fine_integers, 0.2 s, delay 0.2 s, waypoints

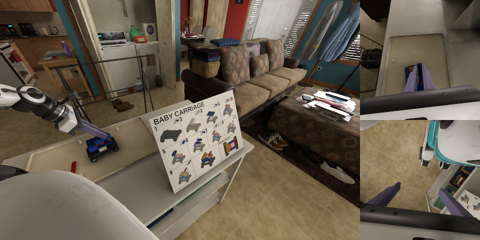R 242 -185 285, 0 0 -100, 0 100 0, 128. L 284 569 122, 48 -13 -87, -27 -96 -1, 14. Base. Head 35 38. Camera 141 49 529, 65 45 -62, 57 -82 0
24227,-18480,28506,8,31409,46,12800,28447,56944,12195,29473,-4005,7903,1418,0,0,0,6108,6627

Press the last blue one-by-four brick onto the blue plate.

24220,-18468,28508,5,31410,41,12800,28344,57162,10473,29390,-4115,7917,19,-55,1,-1,6035,6651
